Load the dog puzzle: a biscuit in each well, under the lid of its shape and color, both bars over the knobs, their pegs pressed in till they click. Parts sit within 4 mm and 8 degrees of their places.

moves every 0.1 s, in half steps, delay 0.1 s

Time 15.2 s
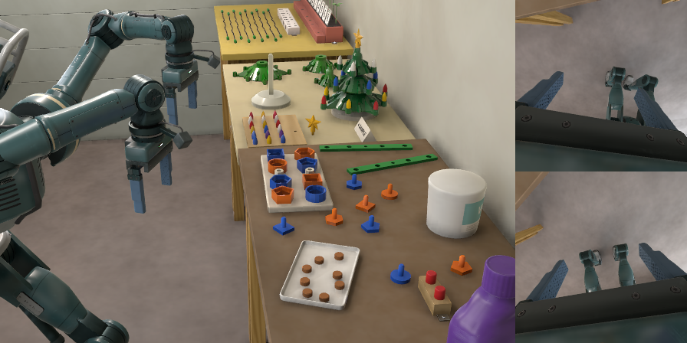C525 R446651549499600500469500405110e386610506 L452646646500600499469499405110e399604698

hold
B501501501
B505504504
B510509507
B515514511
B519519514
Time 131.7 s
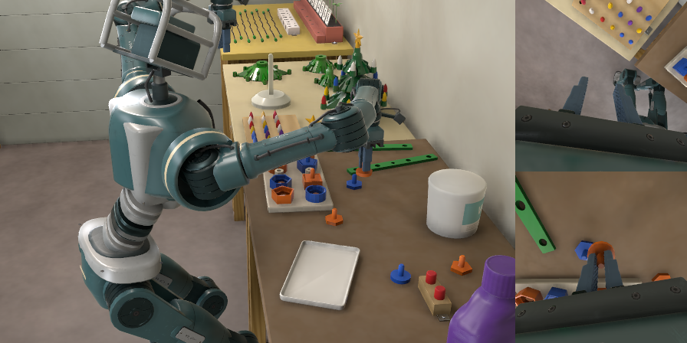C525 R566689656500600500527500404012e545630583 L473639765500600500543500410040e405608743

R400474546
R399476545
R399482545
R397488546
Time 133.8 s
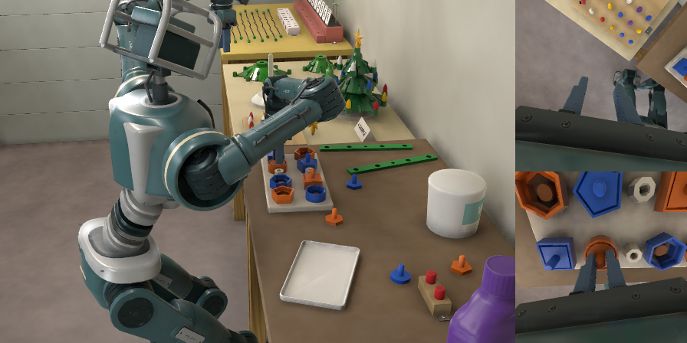C525 R512695679500600499526499404021e536624610 L473639765500600500543500410040e405608743

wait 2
R500496500
R500478500
R506460499500500500504
R531452490
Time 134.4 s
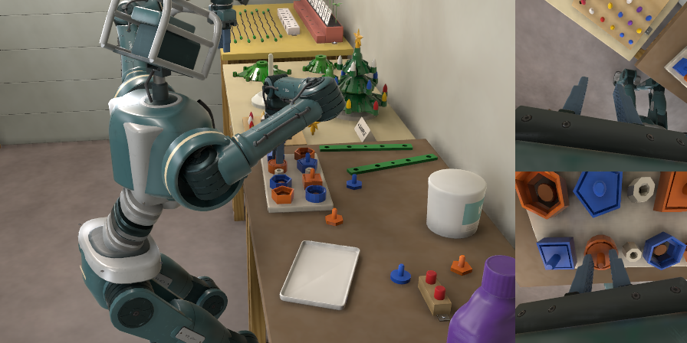C525 R512694679500600499526499404025e535623610 L473639765500600500543499410040e405608743

R559454480
R586466470
R601482464e518502449
R607496463
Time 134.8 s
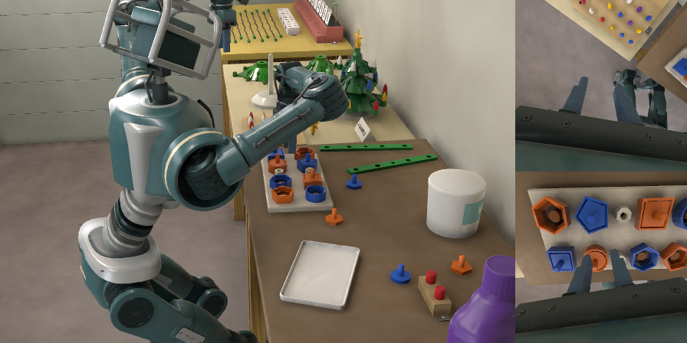C525 R522685676500600499526499404029e538621603 L473639765500600500543499410040e405608743

R609502462
R607512463501498497500
R607520463
R599528465
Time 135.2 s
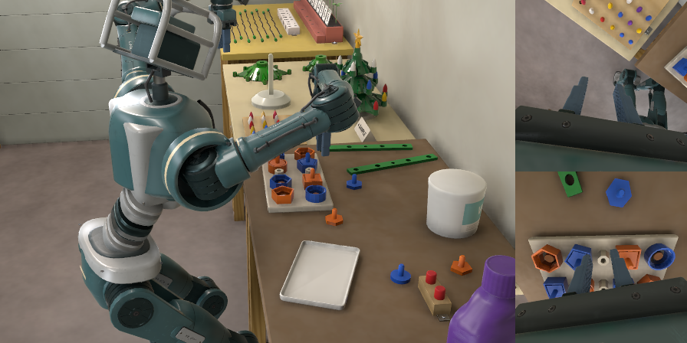C525 R545685669499600499527499404029e542624594 L473639765500600499543499410040e405608743

R586534470
R558542481
R531540490
R510524497500500500500
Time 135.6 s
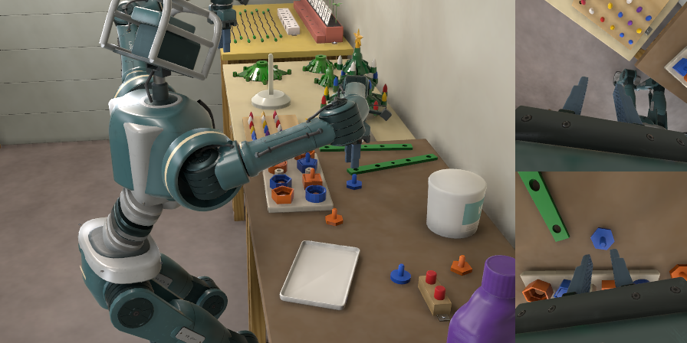C525 R562692663500600499527500404029e545631590 L473639765500600500543500410040e405608743

hold
R500500500
hold
R501502502
R501514502
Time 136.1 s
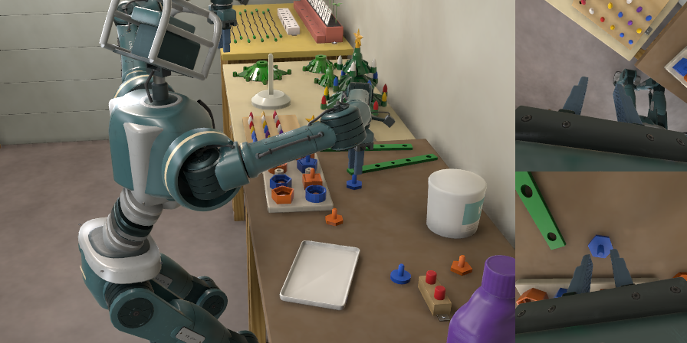C525 R564695662500600499527500404029e545632590 L473639765500600500543500410040e405608743

R499528503e501506506
R498532501
R500528500
R500524500
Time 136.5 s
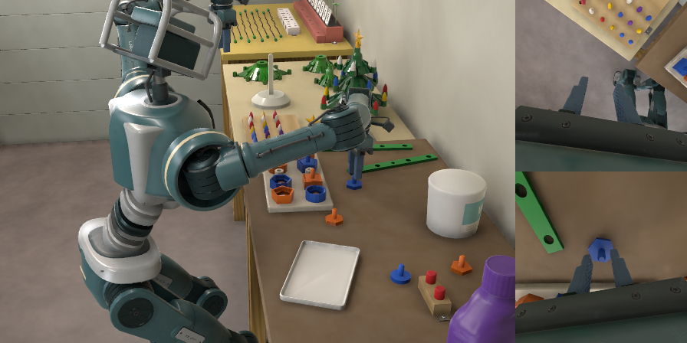C525 R564699663500600499527500404029e545633591 L473639765500600500543500410040e405608743

R500520500
R500510500
hold
hold
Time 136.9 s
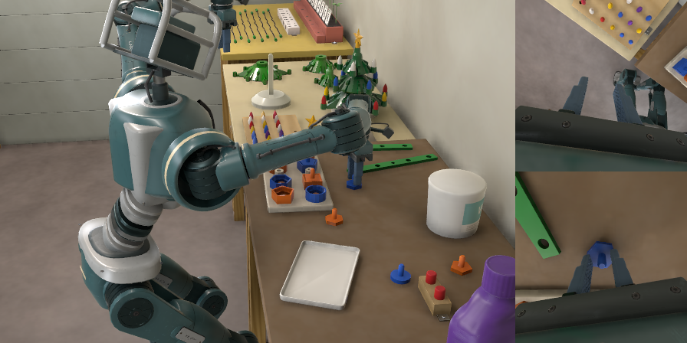C525 R564703663500600499527500404029e546635591 L473639765500600500543500410040e405608743

R500500500500500500482
hold
hold
hold
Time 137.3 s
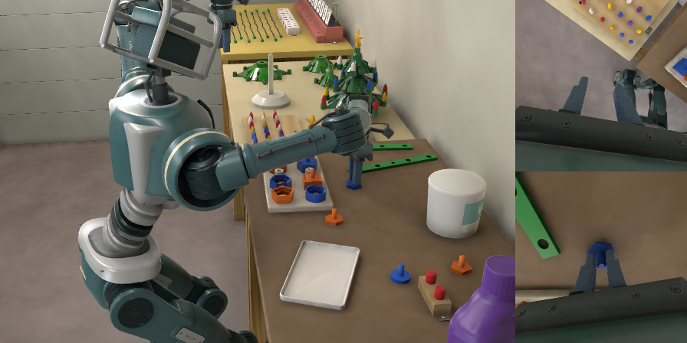C525 R564703663500600500527500404013e546635591 L473639765500600500543500410040e405608743

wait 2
R497488499500502500497
R490464498500502500505
R473438496500506500500
R449424493500514500500
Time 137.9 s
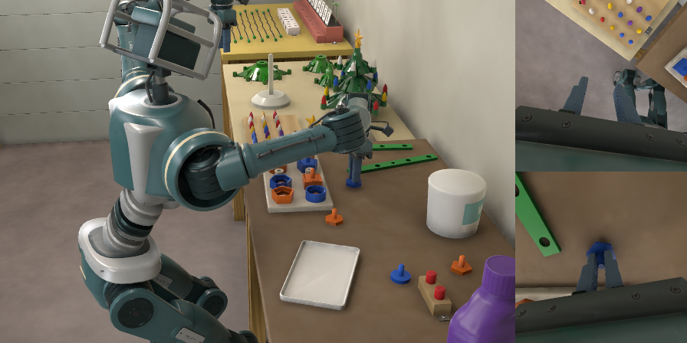C525 R563700663500600499526500404012e546634590 L473639765500600500543500410040e405608743

R428424488500518500500
R413432485500518500500e483446477
R402446486500518500500e482452480
R395462486498520501500e482456483
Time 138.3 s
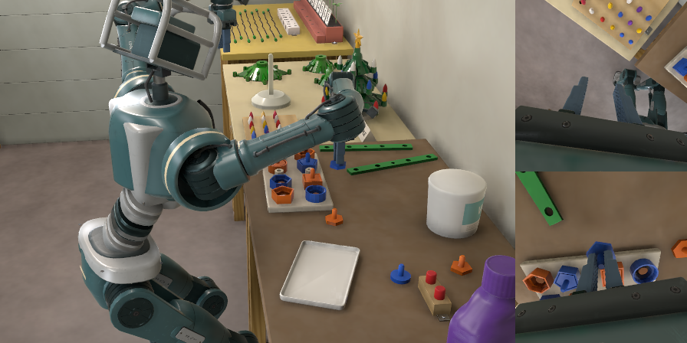C525 R550685660501600500516500401012e543624585 L473639765500600499543499410040e405608743

R391478483499520503500e483464489
R390492484499518503500e484468495
R397514485501518502500
R409540487500516500500
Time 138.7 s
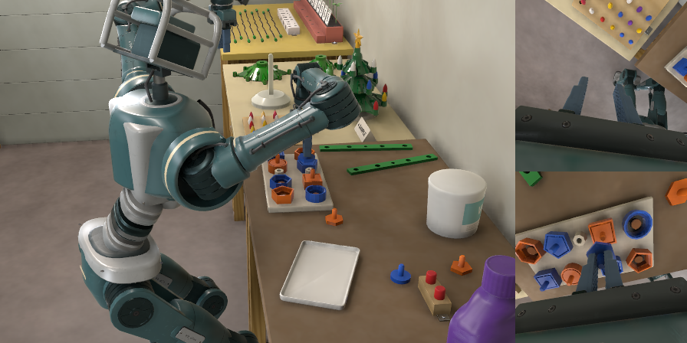C525 R528680657501600499502499400012e539616583 L473639765500600499543499410040e405608743

R435552489500512500500
R463552495499508503500
R486538499
R497518499
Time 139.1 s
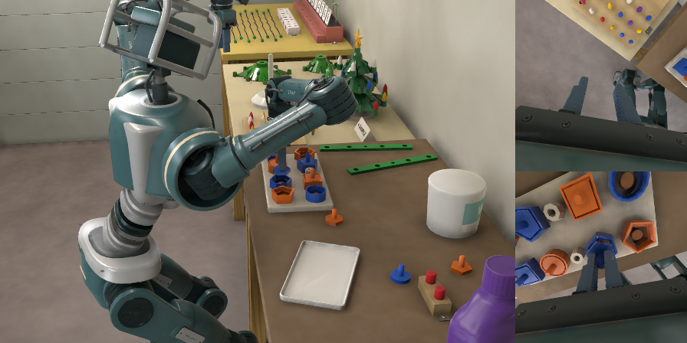C525 R514689654501600499493499400012e539616586 L473639765500600499543499410040e405608743

hold
hold
R500508500
R500518500
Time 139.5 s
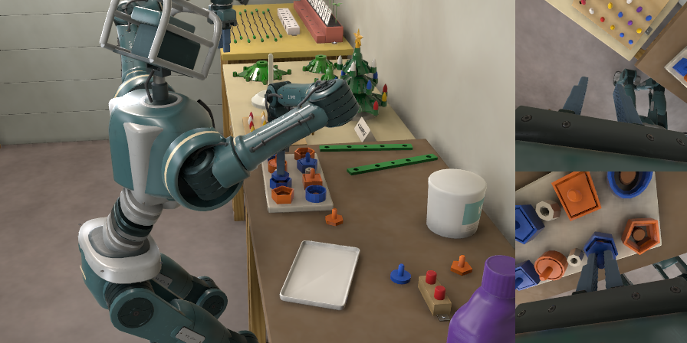C525 R513691654500600499492499400012e539617586 L473639765500600500543500410040e405608743

R500522500e501502506
R500518500502500499513
R500510500
hold
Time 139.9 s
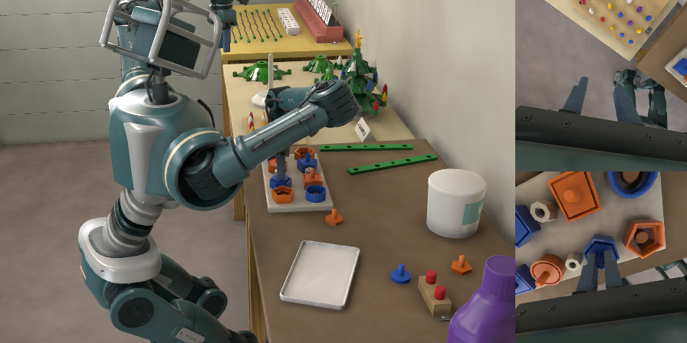C525 R513695654500600499492499400015e540617587 L473639765500600500543500410040e405608743

hold
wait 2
R500498500
R500480500
R503462496500500500504
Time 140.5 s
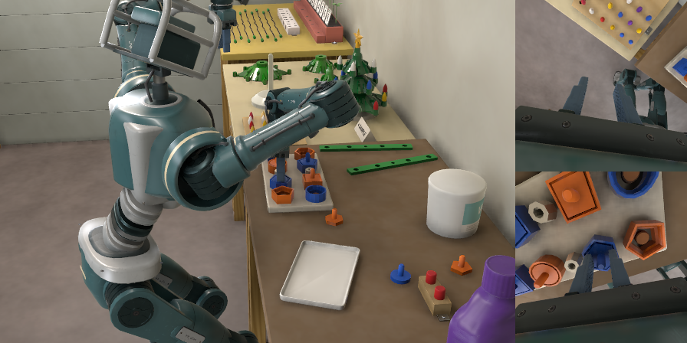C525 R513695654500600500492500400025e540618587 L473639765500600500543499410040e405608743

R516456475
R529460453500498500500
R542468430500496500500
R551476416498496501500e494508399
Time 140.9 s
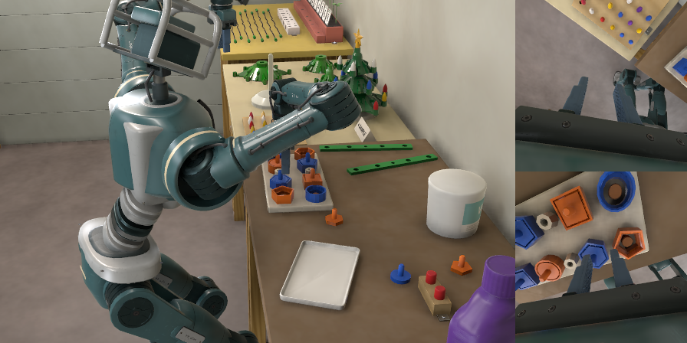C525 R517686648500600500493500400029e539616579 L473639765500600499543499410040e405608743

R554484410498496501500e488514393
R553488408499496498500
R555492407499494498500
R555494407
